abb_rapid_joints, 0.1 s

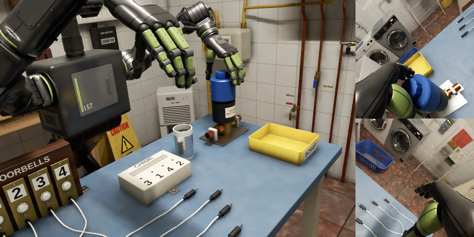R joints 110 30 -63 70 -110 101 -146, 577 -201 322, 0 0 -100, 100 0 0, 96, tips 15 -12 123, 21 106 124, 4 106 125, -13 107 122, -28 104 102. L joints 140 57 -117 115 95 -68 45, 456 220 196, 0 1 -100, -98 21 1, 96, tips 16 11 123, 21 -104 124, 4 -105 126, -12 -105 122, -27 -100 104. Torso joints 284. Base. Camera 888 -551 430, -59 72 -38, 80 60 -9
T_ROB_R: MoveAbsJ [110.1,30.2,-63.2,69.8,-110.2,101.3,-145.9], vmax, fine, tool0;
T_ROB_R: g_MoveTo 96.0;
T_ROB_R: Set_thumb [15.0,-12.0,123.1];
T_ROB_R: Set_index [21.1,105.7,124.2];
T_ROB_R: Set_middle [3.9,106.3,125.3];
T_ROB_R: Set_ring [-12.5,106.7,121.6];
T_ROB_R: Set_little [-28.1,104.4,102.2];
T_ROB_L: MoveAbsJ [140.1,57.2,-116.9,115.3,94.6,-67.5,44.7], vmax, fine, tool0;
T_ROB_L: g_MoveTo 96.0;
T_ROB_L: Set_thumb [15.5,11.1,123.2];
T_ROB_L: Set_index [20.8,-104.0,124.4];
T_ROB_L: Set_middle [4.0,-104.7,125.6];
T_ROB_L: Set_ring [-12.3,-105.3,121.9];
T_ROB_L: Set_little [-27.2,-100.3,104.4];
Set_torso [284.1];
Set_base [0.0,0.0,0.0];

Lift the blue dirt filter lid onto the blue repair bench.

T_ROB_R: MoveAbsJ [110.0,30.2,-63.2,69.8,-110.3,101.3,-145.9], vmax, fine, tool0;
T_ROB_L: MoveAbsJ [129.4,61.6,-106.5,108.8,106.7,-65.8,10.9], vmax, fine, tool0;
T_ROB_L: Set_thumb [15.4,11.2,123.2];
T_ROB_L: Set_index [20.8,-104.6,124.4];
T_ROB_L: Set_middle [4.0,-105.5,125.5];
T_ROB_L: Set_ring [-12.3,-105.4,121.9];
T_ROB_L: Set_little [-27.9,-104.1,102.3];
